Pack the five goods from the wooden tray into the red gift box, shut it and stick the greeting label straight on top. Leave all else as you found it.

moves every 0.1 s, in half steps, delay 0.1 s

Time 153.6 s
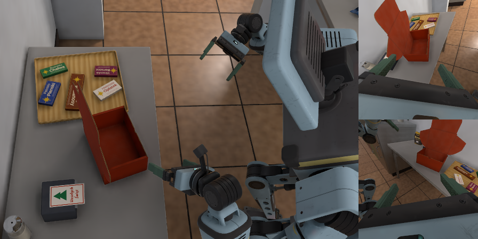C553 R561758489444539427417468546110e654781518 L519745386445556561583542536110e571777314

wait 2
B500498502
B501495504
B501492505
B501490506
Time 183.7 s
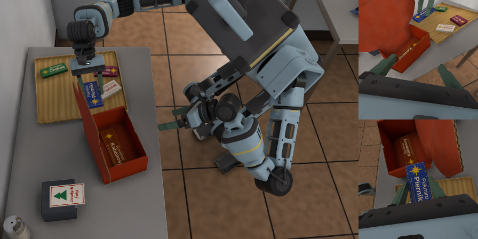C553 R460775464519582446406500466051e473754563 L520769440418557512541542581110e612789401

R549500413498490500500
R543502409
R538504412500498500500
R537500418
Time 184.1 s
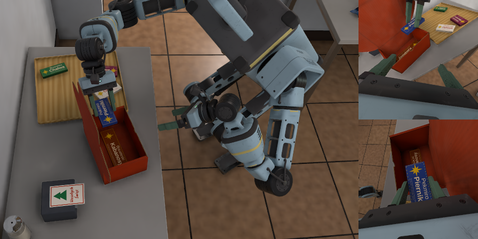C553 R471775445524582448409500458051e478752545 L520769440419557512541542581110e612789401

R529500437
R520500457
R509498477
hold
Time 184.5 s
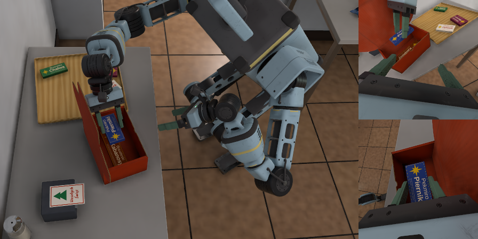C553 R477776431524582448409500458051e484749532 L520769440418557512541542581110e612789401

hold
hold
R500520498
R504542493
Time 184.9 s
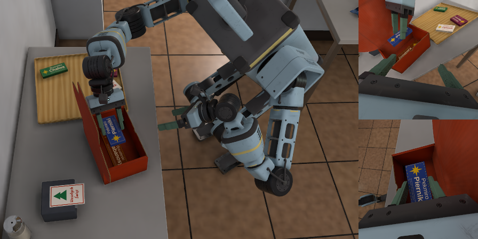C553 R478776430524582448409500458051e485748531 L520769440418557512541542581110e612789401

R505560489
R505568487
R505572489
R504568491
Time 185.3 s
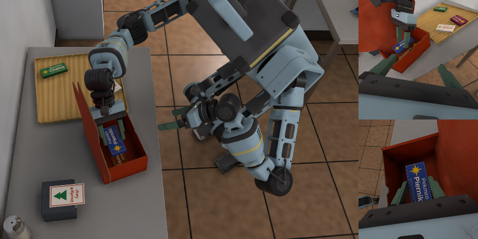C553 R479789427524582448409500458051e487754530 L520769440419557512541542581110e612789401

R504552493
R503536497500500500516
R500518500
hold
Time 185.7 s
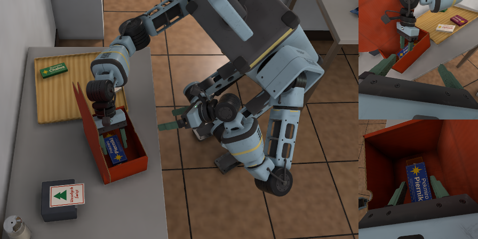C553 R480800426524582448409500458067e489760529 L520769440418557512541542581110e612789401

R500500500
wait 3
R496478507
R492452517
R485428529
